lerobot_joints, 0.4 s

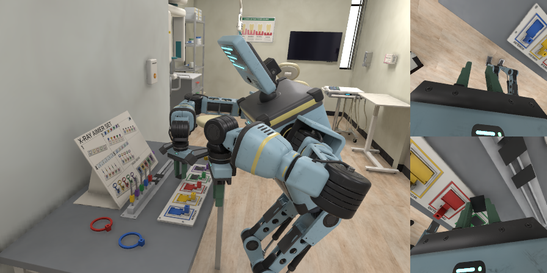R joints 122 16 -98 98 93 -83 37, 470 -19 46, 0 0 -100, 70 -72 0, 30. L joints 141 80 -93 124 -76 103 -134, 379 380 173, 0 0 -100, 0 -100 -1, 32. Torso joints 390. Base. Camera 512 1058 605, -13 -93 -33, -99 12 3
{"right_j1.pos": 122.3, "right_j2.pos": 16.1, "right_j3.pos": -97.6, "right_j4.pos": 98.0, "right_j5.pos": 92.8, "right_j6.pos": -83.1, "right_j7.pos": 37.3, "right_grip.pos": 27, "left_j1.pos": 140.8, "left_j2.pos": 79.5, "left_j3.pos": -93.4, "left_j4.pos": 124.0, "left_j5.pos": -76.2, "left_j6.pos": 103.3, "left_j7.pos": -134.3, "left_grip.pos": 29, "t1.pos": 389.7, "forward.pos": 0.0, "left.pos": 0.0, "turn_left.pos": 0.0}

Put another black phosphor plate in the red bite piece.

{"right_j1.pos": 121.2, "right_j2.pos": 8.1, "right_j3.pos": -97.3, "right_j4.pos": 97.4, "right_j5.pos": 91.9, "right_j6.pos": -82.9, "right_j7.pos": 20.3, "right_grip.pos": 23, "left_j1.pos": 140.8, "left_j2.pos": 79.5, "left_j3.pos": -93.4, "left_j4.pos": 124.0, "left_j5.pos": -76.2, "left_j6.pos": 103.2, "left_j7.pos": -134.3, "left_grip.pos": 29, "t1.pos": 390.2, "forward.pos": 0.0, "left.pos": 0.0, "turn_left.pos": 0.0}
